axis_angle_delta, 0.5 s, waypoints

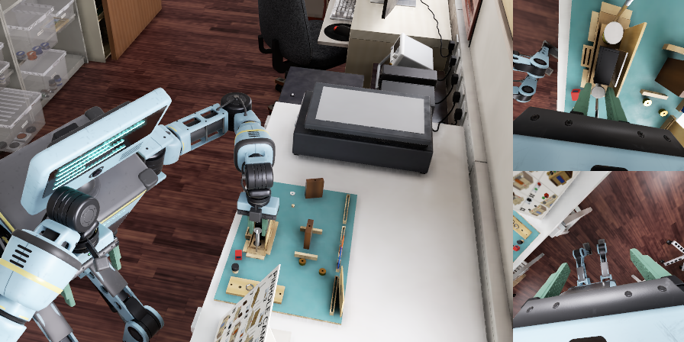R 340 -133 333, 0 0 -100, 0 -100 0, 110. L 370 388 81, 0 0 -100, 90 43 0, 26. Base. Camera 1047 -508 1257, -46 61 -65, 79 62 1

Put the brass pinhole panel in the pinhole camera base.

right position: 0.0 0.0 0.0
left position: 1.2 -0.2 4.4; rotation: -0.01 -0.03 1.00 0.5; gripper: 2.0
base: 0.0 0.0 0.0
